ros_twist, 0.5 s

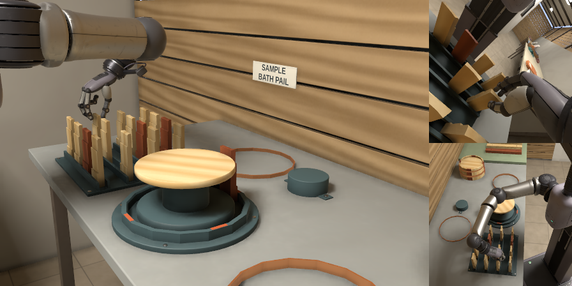R 452 41 111, -6 4 -100, -88 48 7, 20, tips 13 23 104, 20 56 106, 5 55 105, -8 34 55. Base. Camera -395 -772 380, 84 46 -29, 48 -88 0

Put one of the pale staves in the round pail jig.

twist: {linear: {x: -0.001, y: 0.002, z: -0.009}, angular: {x: 0.00, y: 0.00, z: -0.02}}
gripper: {position: 0.009}
thumb: {thumb_x: 0.000, thumb_y: 0.010, thumb_z: 0.000}
index: {index_x: -0.001, index_y: -0.015, index_z: -0.002}
middle: {middle_x: 0.000, middle_y: -0.010, middle_z: 0.000}
ring: {ring_x: 0.000, ring_y: 0.000, ring_z: 0.000}
cmd_vel: {linear: {x: 0.000, y: 0.000}, angular: {z: 0.000}}
